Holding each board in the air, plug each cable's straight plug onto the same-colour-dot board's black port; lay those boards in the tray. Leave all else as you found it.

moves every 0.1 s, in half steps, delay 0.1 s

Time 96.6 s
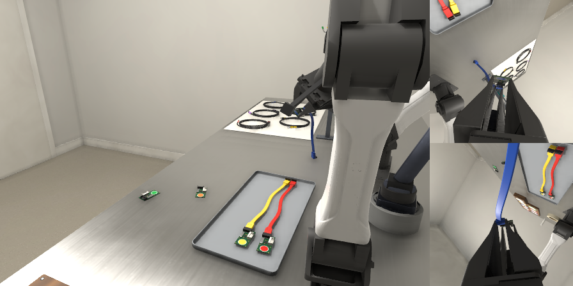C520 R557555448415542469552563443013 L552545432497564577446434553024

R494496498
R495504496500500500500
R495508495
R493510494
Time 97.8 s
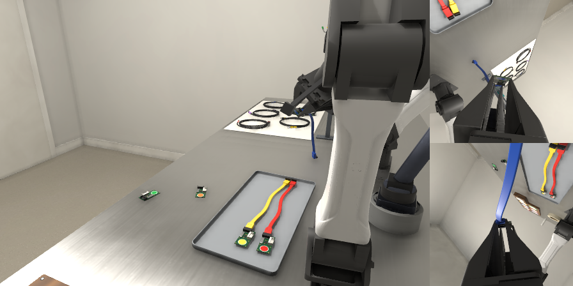C520 R555555445415542469552563442013 L552545432497564577446434553024

hold
hold
hold
hold
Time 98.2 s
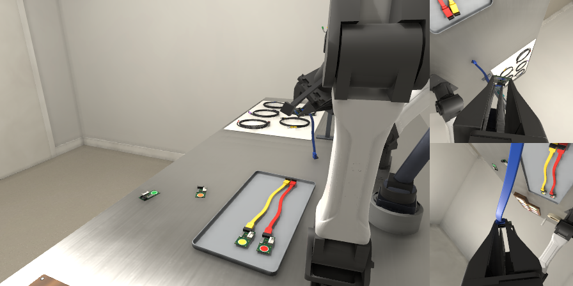C520 R555555445415542469552563442013 L552545432497564577446434553024

hold
R496486499
R499492502494494509500
R503498505491488512500
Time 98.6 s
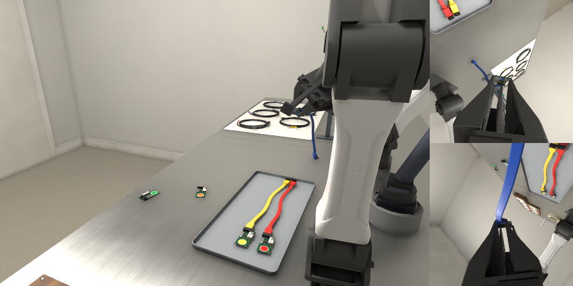C520 R555555445414541469552563442013 L552545432497564577446434553024

R504496507493490511500
R503488503498494508500
R497488497
R493492496499500502500
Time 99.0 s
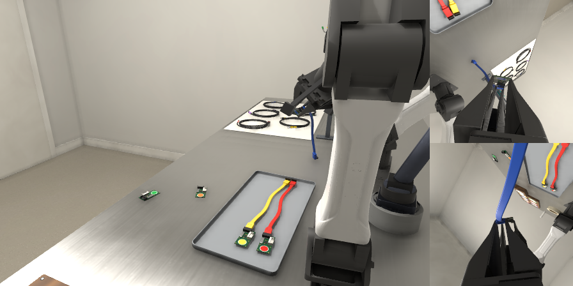C520 R556554446414535462552563442013 L552545432497564577446434553024

R491490495
R491488494499500504500
hold
hold
